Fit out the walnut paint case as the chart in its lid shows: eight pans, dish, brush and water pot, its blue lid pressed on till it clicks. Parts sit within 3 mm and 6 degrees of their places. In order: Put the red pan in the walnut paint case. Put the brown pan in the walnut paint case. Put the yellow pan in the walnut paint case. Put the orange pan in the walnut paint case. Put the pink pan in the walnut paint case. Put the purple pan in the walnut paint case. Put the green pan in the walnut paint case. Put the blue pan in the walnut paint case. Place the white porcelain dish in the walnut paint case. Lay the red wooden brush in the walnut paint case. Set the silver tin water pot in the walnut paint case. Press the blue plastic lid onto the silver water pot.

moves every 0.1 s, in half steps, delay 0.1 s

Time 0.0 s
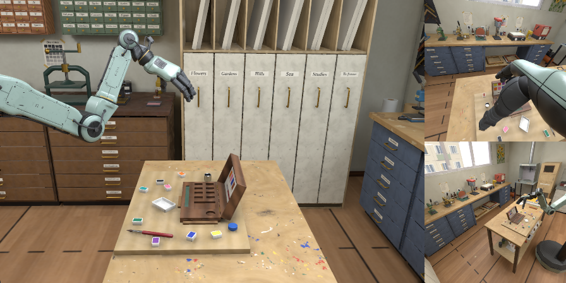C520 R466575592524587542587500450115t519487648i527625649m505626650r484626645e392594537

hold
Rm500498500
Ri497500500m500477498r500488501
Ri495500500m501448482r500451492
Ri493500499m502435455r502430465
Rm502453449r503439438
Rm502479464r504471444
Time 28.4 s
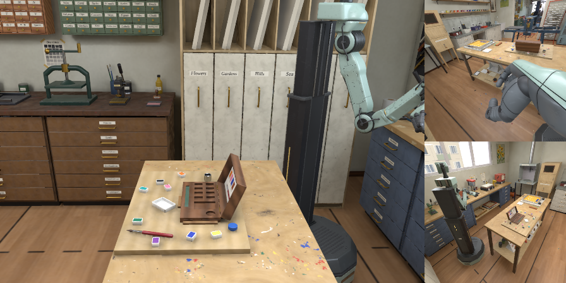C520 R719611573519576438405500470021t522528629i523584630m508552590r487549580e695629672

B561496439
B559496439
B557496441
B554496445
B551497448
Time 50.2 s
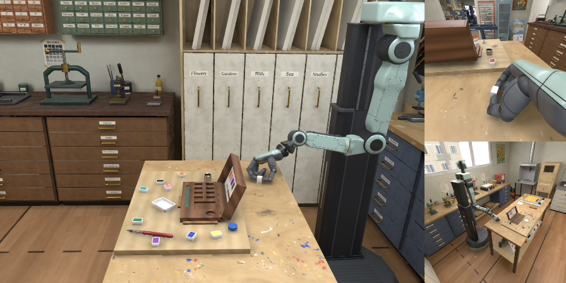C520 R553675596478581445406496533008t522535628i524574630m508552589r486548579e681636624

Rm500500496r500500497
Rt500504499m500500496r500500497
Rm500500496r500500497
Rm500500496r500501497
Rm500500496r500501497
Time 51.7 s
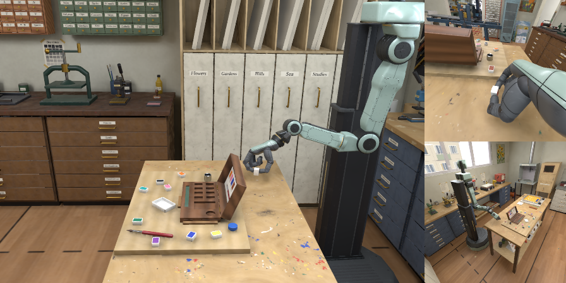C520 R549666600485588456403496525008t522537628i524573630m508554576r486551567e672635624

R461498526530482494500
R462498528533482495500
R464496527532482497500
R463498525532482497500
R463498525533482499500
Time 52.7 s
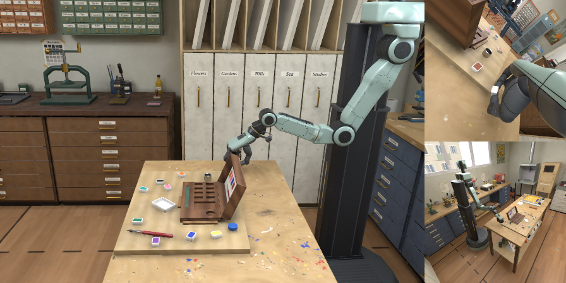C520 R528666617496599512401497487008t522537628i524573630m508554576r486551567e644627622

R463498525531482509500
R466500526531482509500
R464498527529482510500
R463498525530482512500
R466500526530482512500
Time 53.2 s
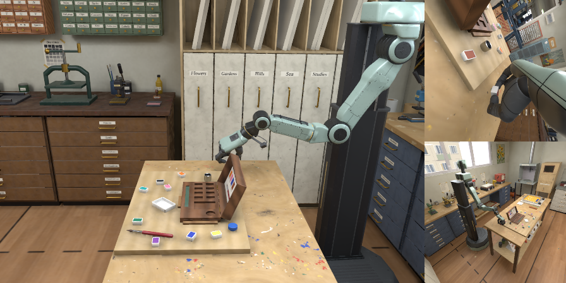C520 R517665626485591540405498469008t522537628i524573630m508554576r486551567e638624622

R466502526529482513500
R466506526528482515500
R468514525526482516500
R470528521523484515500
R478538518517488512500
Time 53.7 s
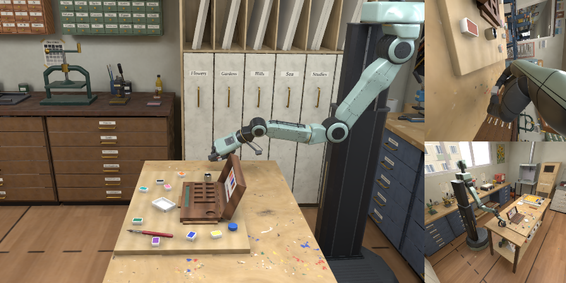C520 R507666634467574558412498453008t522537628i524573630m508554576r486551567e637623622

R487542511511492508500
R496534504505496506500
R501520502
R501508502
hold
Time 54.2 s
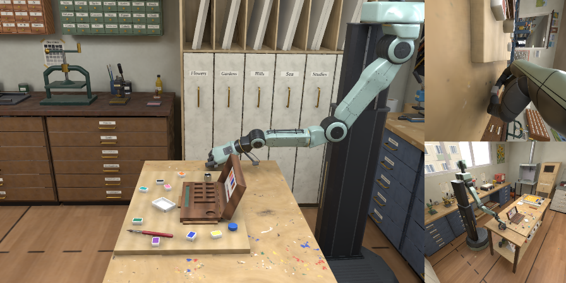C520 R503674637458565563415497447008t522537628i524573630m508554576r486551567e636622623

hold
hold
R502500499t500502499i500498499
Rt500499500i500499500
Ri500501500
Rt500499500
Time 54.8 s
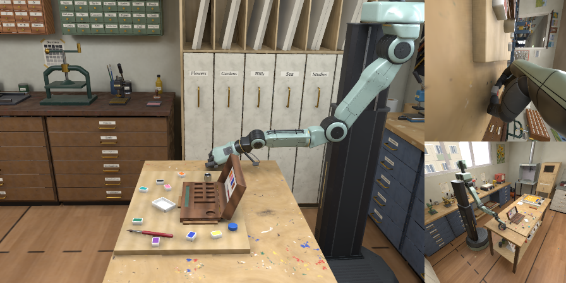C520 R503675637458565563415496447009t522536628i524574631m508554576r486551567e636622623

Rt500499500i500501500
Rt500498500i500501500
Rt500495500i499505499
hold
Rt500498500i499504500m500499505r500498505
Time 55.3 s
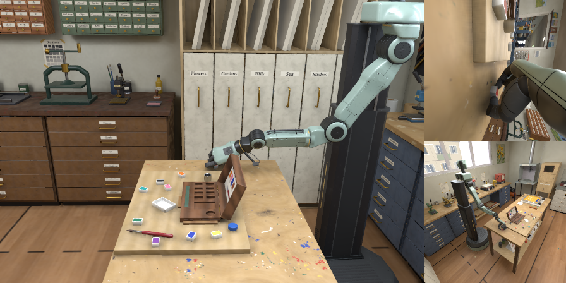C520 R503675637458565563415496447015t522532628i523577630m508554576r486551567e636622623

Rt500501500m500498509r500499506
R500498500m500498509r500499506
Rm499500507r500499507
R501494502499502498500m499500505r500499506
R503486501496504497500r500499505
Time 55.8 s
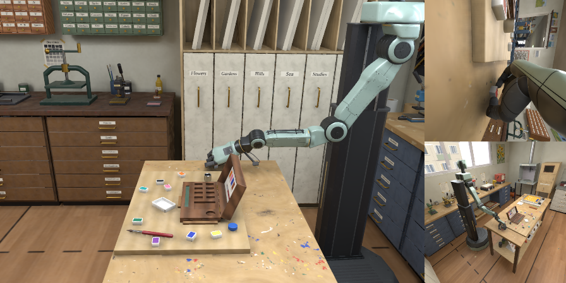C520 R503674637458566563415497447015t522532628i523580630m508552586r487549576e636622623

R505478497491508495500m500500502
R511476495484512490500
R514472493478516486500
R516472492475520486500
R518470491473520486500t500497500i499504500m500500501
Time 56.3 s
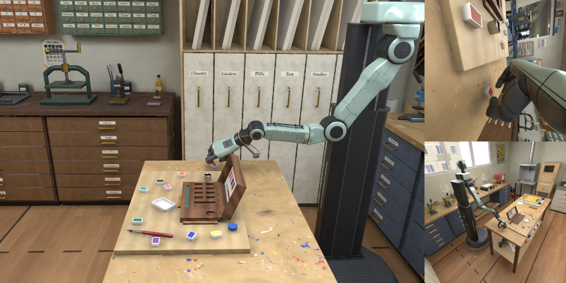C520 R506669636470577556410497457015t522532628i523580630m508552589r487548579e635622623

R518470491471520487500
R519472493472522489500t500497500
R519472493472522489500i500501500
R519472493473520491500
R519470493474520493500
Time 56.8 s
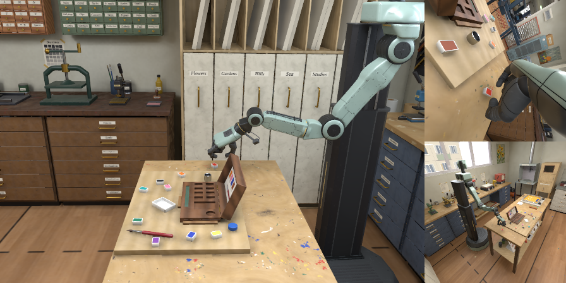C520 R512661632488592538403497476020t522529628i522584630m508552590r487548579e632620623

R519472493472522494500
R519472493472522494500
R519472493473520495500
R518472491474520497500
R518472491474520497500
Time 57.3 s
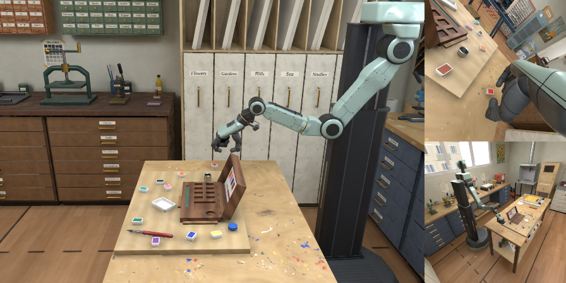C520 R518654629497599514400498497020t522529628i523584630m508552590r487548579e632620625

R519472493475520499500
R521474492476520501500
R521474492476520501500
R521472492476520501500
R520472490477520503500
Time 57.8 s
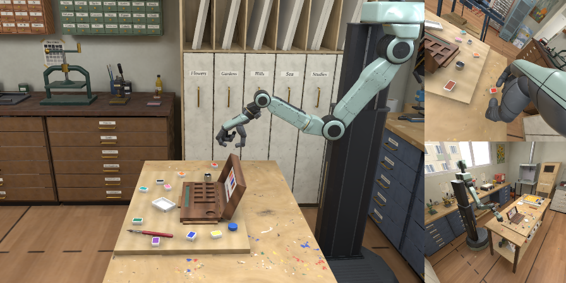C520 R523646626497599490401499517020t522529628i523584630m508552590r487548579e635622627

R521474492479520503500
R521474492479520503500
R520474490479520506500
R520474490479520506500
R520472490480520505500
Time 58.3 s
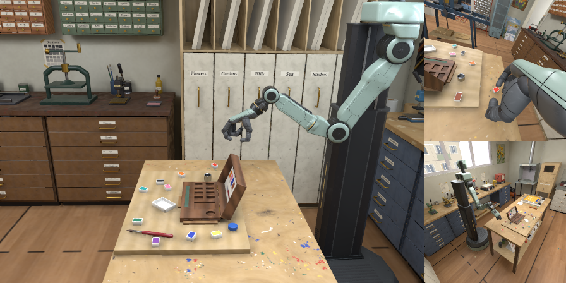C520 R528638622488595471407499536020t522529628i523584630m508552590r487548579e641625627

R520474490481518507500
R520474490482518509500
R521474492484520508500
R522472489484520508500
R522474489485520510500
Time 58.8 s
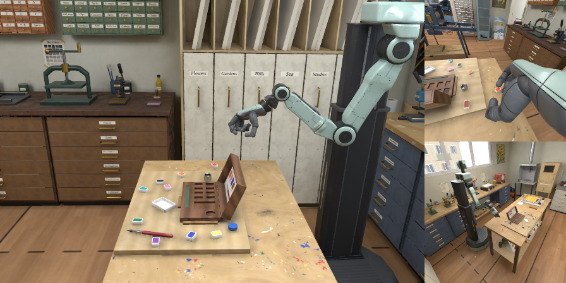C520 R533630619474587459416500554020t522529628i523584630m508552590r487548579e648628626

R520474490487520511500
R520474490487518509500
R517476489487516509500
R514480493490514507500
R511484495494510505500
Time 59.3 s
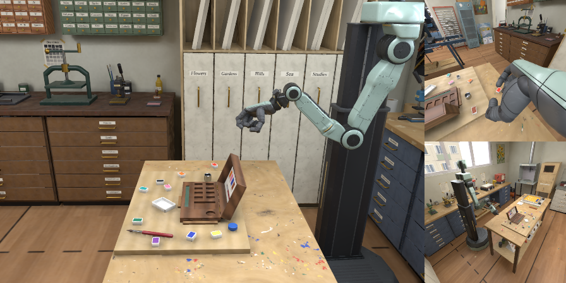C520 R538623616458578454427500568020t522529628i523584630m508552590r487548579e656631624

R505492497
R501498497500502500500
hold
R500500500500500500500
hold
hold
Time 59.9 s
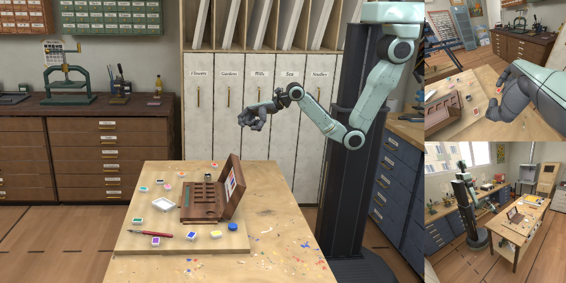C520 R539621615455577455429500571020t522529628i523584630m508552590r487548579e657632624

B496500500
B485500500
B472500500
B466500500
B469500500
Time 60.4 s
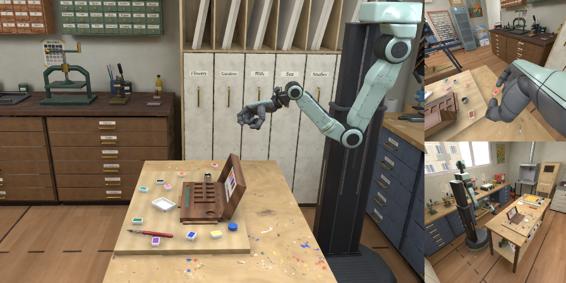C520 R538621623455577455429500571020t522529628i523584630m508552590r487548579e657632630

B481500500
B493500501
B497500505
B494500510
B490500514
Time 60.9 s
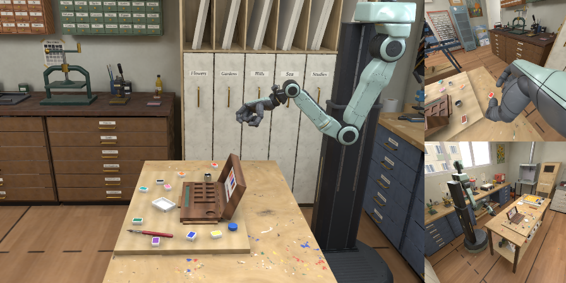C520 R538621629455577454428500570020t522529628i523584630m508552590r487548579e656632639

B485500519
B481500524
B478499529
R500500496 B475499533
B472499536
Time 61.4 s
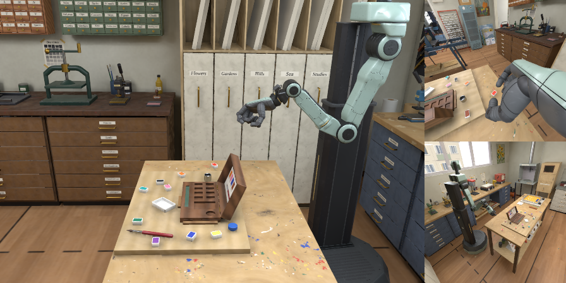C520 R540621626460577450422500563020t522529628i523584630m508552590r487548579e657632646

B469499540
B465499545
B463498549
B460498553
B458498554
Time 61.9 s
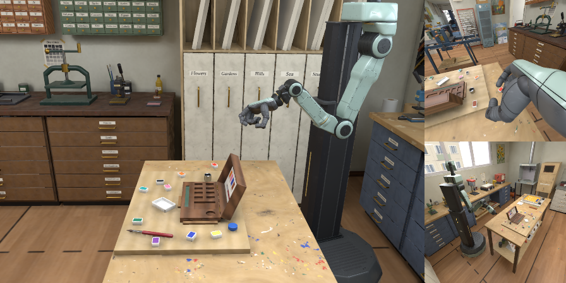C520 R544621620469577444413500549020t522529628i523584630m508552590r487548579e656632659

B456498556
R500500500 B453497560
B452497563
B451497563
B449497564
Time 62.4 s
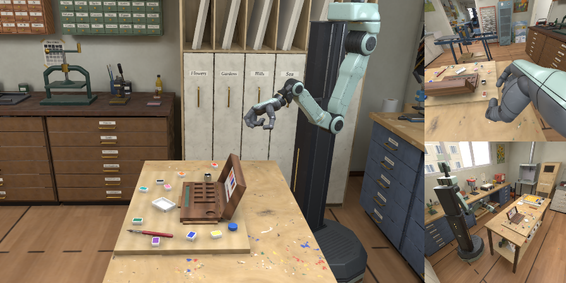C520 R552621614482577438404500528020t522529628i523584630m508552590r487548579e652632677

B448497567
B447496568
B447496569
B447496567
B447496567
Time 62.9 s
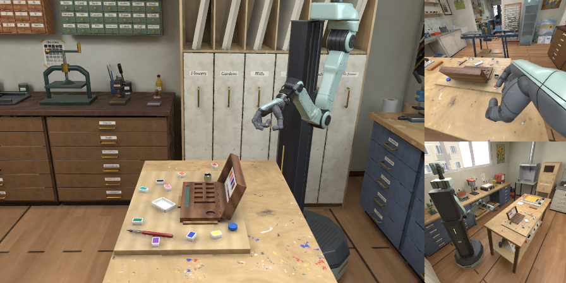C520 R562621609499577436400500501020t522529628i523584630m508552590r487548579e642632696

B447496567
B448496566
B449496565
B450496563
B451497561
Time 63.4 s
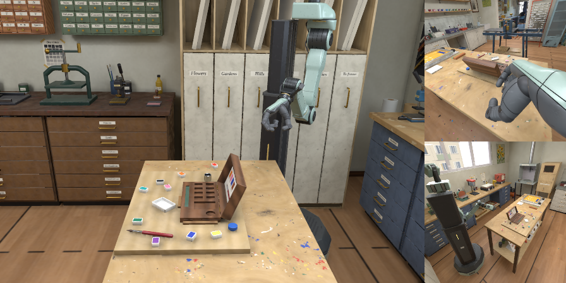C520 R573621607516577438403500475020t522529628i523584630m508552590r487548579e627632712

B453497559
B455497559
B457497556
B459497552
B462498548
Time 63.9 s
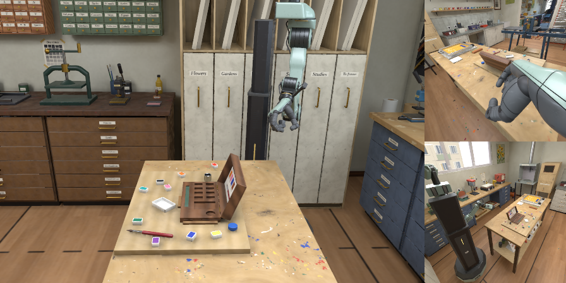C520 R583621608530577443412500453020t522529628i523584630m508552590r487548579e611632723

B464498544
R500500500 B467498541
B470498537
R500500500 B474499531
B477499526
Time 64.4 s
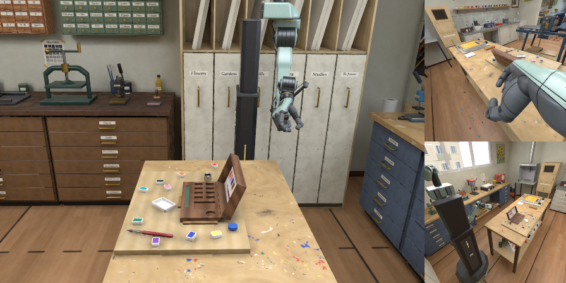C520 R590621610539577449421500439020t522529628i523584630m508552590r487548579e598632728

B480499524
R500500500 B483499520
B487499515
R500500500 B491499511
B495499507
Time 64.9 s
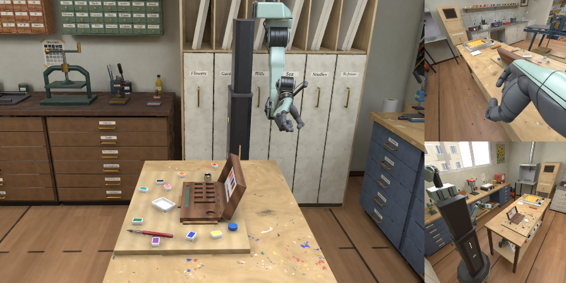C520 R592621611543577453426500433020t522529628i523584630m508552590r487548579e590632730

hold
B497499502
B491499502
B484499500
B478499497
